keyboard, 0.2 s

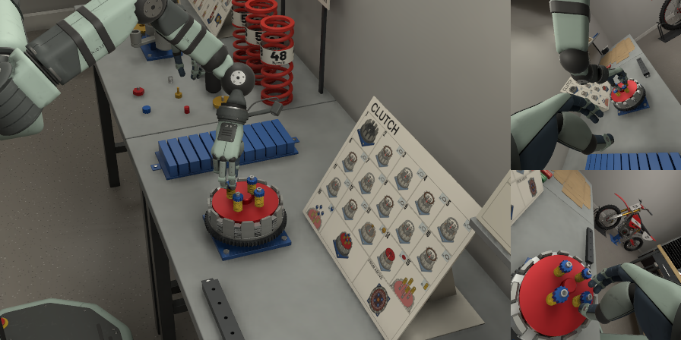R -56 925 1306, 0 100 0, -26 0 -97, 27, tips 12 20 105, 20 60 105, 5 60 105, -8 35 51. L -153 801 1535, 4 97 -26, -76 20 62, 29, tips 13 -18 105, 20 -60 105, 5 -60 106, -8 -34 55. Base. Camera 1054, -1 57 82, 100 1 0

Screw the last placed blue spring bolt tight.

R> q25 thumb 0 -1 0 ring 0 -1 2 L> x1
